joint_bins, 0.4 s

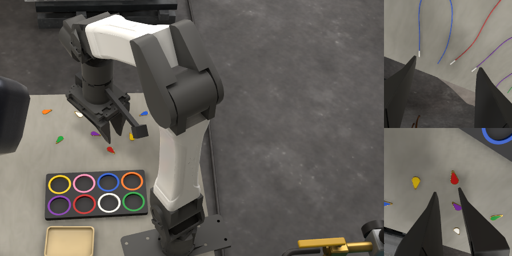R joints 18 5 118 56 91 -12, 296 -237 863, 3 0 -100, -49 87 -2, 26. L joints 0 20 74 81 89 5, 396 293 965, 8 -2 -100, -8 100 -3, 75. Camera -376 -71 1768, 56 -28 -78, -31 -94 11

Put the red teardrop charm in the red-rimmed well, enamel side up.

129 129 129 126 128 128 88 128 128 128 128 128 128 255
